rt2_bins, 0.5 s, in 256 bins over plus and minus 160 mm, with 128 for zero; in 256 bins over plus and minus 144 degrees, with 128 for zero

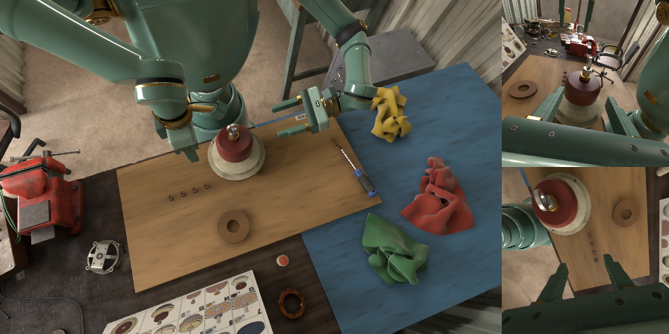R 470 -121 282, -1 0 -100, 100 -5 -1, 60. L 446 120 223, -17 -93 -32, -99 17 1, 70. Base. Camera 770 -78 801, -36 13 -93, 34 94 0

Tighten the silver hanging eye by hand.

0 129 125 128 128 128 128 116 128 128 128 128 128 128 93 128 128 128
